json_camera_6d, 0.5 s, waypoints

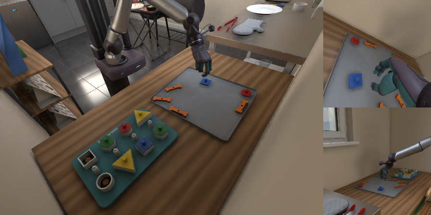R 209 -181 799, 6 69 72, 40 64 -65, 24, tips 15 27 124, 24 67 125, 6 66 125, -10 40 66, -22 39 59. Base. Camera 564, -7 -69 -72
{"arm": {"position": [0.209, -0.181, 0.799], "rotation": [0.912, -0.333, 0.238, 0.404, 0.641, -0.652], "gripper": 0.024, "thumb": [0.015, 0.027, 0.124], "index": [0.024, 0.067, 0.125], "middle": [0.006, 0.066, 0.125], "ring": [-0.010, 0.040, 0.066], "little": [-0.022, 0.039, 0.059]}, "base": [0.000, 0.000, 0.000]}

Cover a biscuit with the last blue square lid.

{"arm": {"position": [0.243, -0.176, 0.844], "rotation": [0.887, -0.371, 0.274, 0.456, 0.622, -0.636], "gripper": 0.025, "thumb": [0.015, 0.028, 0.124], "index": [0.024, 0.067, 0.125], "middle": [0.006, 0.067, 0.125], "ring": [-0.010, 0.040, 0.066], "little": [-0.021, 0.039, 0.060]}, "base": [0.000, 0.000, 0.000]}
